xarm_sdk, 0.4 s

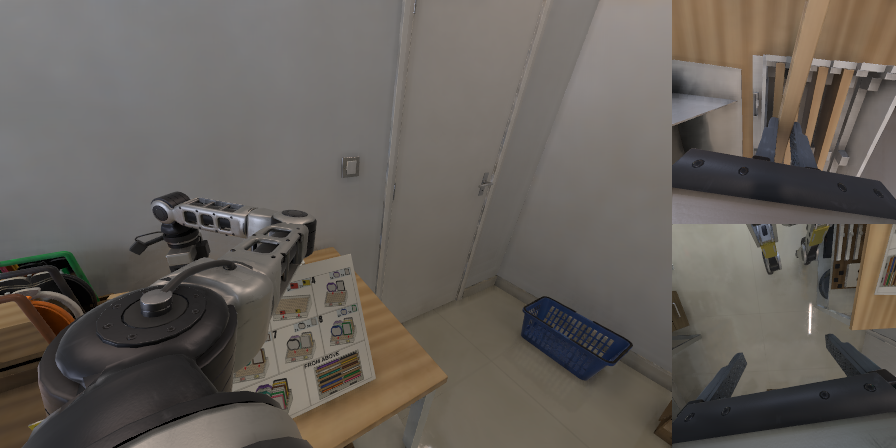R 323 -110 404, 0 0 -100, 0 100 0, 110. L 63 663 176, 0 0 -100, 30 95 0, 18. Base. Head 55 25. Camera 93 76 562, 52 74 -42, 82 -57 0
right.set_servo_cartesian([323.5, -109.7, 404.2, 179.9, 0.0, 180.0])
right.set_gripper_position(850)
left.set_servo_cartesian([63.4, 663.4, 176.2, 180.0, 0.0, 162.3])
left.set_gripper_position(136)
base.move(0.0, 0.0, 0.0)
head.move(55.1, 25.0)

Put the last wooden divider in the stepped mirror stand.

right.set_servo_cartesian([323.6, -109.9, 404.1, 179.9, 0.0, 180.0])
left.set_servo_cartesian([122.6, 714.7, 190.6, 180.1, -0.4, 165.4])
left.set_gripper_position(0)
base.move(0.1, 0.0, 0.0)
